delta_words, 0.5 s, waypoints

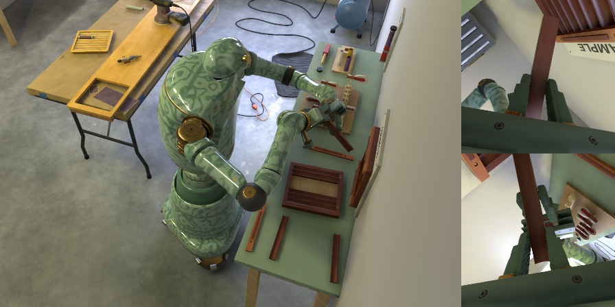R 349 1063 1062, 70 47 53, -60 79 9, 23. L 401 1106 1053, -1 -6 -100, 66 -75 4, 23. Camera 1361, 0 76 65, 100 0 0

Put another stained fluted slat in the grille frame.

R near 1 tipaway 0 close 10 L open 12
